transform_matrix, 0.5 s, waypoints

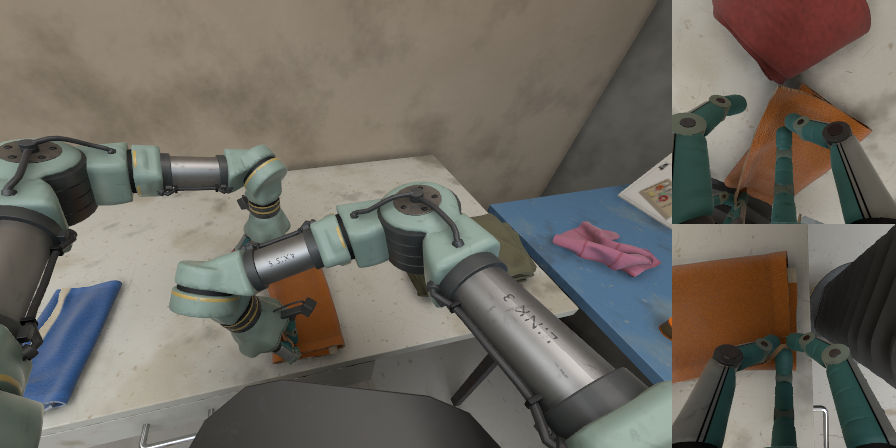R 342 124 820, 14 -31 -94, -94 24 -22, 3, tips 0 -14 148, 13 4 148, -2 1 139. L 529 206 840, -2 6 -100, 99 -16 -3, 31, tips 0 10 147, 44 -25 147, -9 -5 147. Base. Head 6 42. Camera 110 11 1351, 74 8 -67, 10 -99 0
right matrix: -0.297 -0.945 0.137 0.342 -0.919 0.243 -0.311 0.124 0.261 -0.219 -0.940 0.820; gripper: 0.003; thumb: 0.000 -0.014 0.148; index: 0.013 0.004 0.148; middle: -0.002 0.001 0.139
left matrix: 0.162 0.986 -0.024 0.529 0.985 -0.160 0.063 0.206 0.058 -0.034 -0.998 0.840; gripper: 0.031; thumb: 0.000 0.010 0.147; index: 0.044 -0.025 0.147; middle: -0.009 -0.005 0.147
base: 0.000 0.000 0.000
head: 0.104 0.733

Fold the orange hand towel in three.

right matrix: -0.297 -0.945 0.140 0.342 -0.919 0.243 -0.309 0.124 0.258 -0.220 -0.941 0.820; gripper: 0.002; thumb: 0.000 -0.010 0.146; index: 0.009 0.005 0.147; middle: 0.007 -0.004 0.132
left matrix: 0.163 0.986 -0.026 0.529 0.985 -0.161 0.063 0.207 0.058 -0.036 -0.998 0.830; gripper: 0.032; index: 0.045 -0.026 0.147; middle: -0.008 -0.005 0.146
base: 0.000 -0.001 0.000
